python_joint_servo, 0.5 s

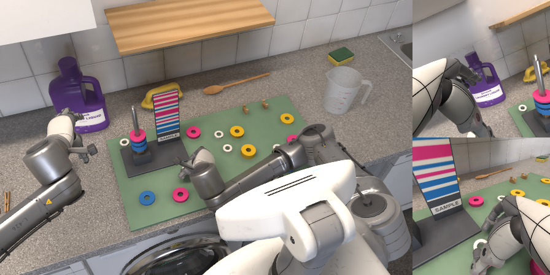R joints 57 33 -85 120 11 -105 161, 596 -39 40, 46 34 -82, 60 -80 0, 22, tips 15 24 122, 17 77 123, 7 47 81, -11 43 72. L joints 51 77 -53 129 34 -52 82, 652 237 245, 32 -28 -91, -94 5 -34, 104, tips 9 10 133, 25 -112 135, 6 -113 135, -11 -113 131. Torso joints 790. Camera -78 221 1054, 57 -28 -77, -41 -91 3
right.servo_j([0.989, 0.582, -1.490, 2.092, 0.197, -1.826, 2.813])
right.gripper.move(0.022)
right.move_thumb(0.015, 0.024, 0.122)
right.move_index(0.017, 0.077, 0.123)
right.move_middle(0.007, 0.047, 0.081)
right.move_ring(-0.011, 0.043, 0.072)
left.servo_j([0.893, 1.338, -0.924, 2.256, 0.589, -0.905, 1.426])
left.gripper.move(0.104)
left.move_thumb(0.009, 0.010, 0.133)
left.move_index(0.025, -0.112, 0.135)
left.move_middle(0.006, -0.113, 0.135)
left.move_ring(-0.011, -0.113, 0.131)
torso.move(0.790)

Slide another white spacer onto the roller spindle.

right.servo_j([0.916, 0.559, -1.450, 2.052, 0.129, -1.811, 2.756])
right.gripper.move(0.017)
right.move_thumb(0.016, 0.029, 0.122)
right.move_index(0.017, 0.073, 0.123)
left.servo_j([0.896, 1.339, -0.924, 2.256, 0.592, -0.906, 1.426])
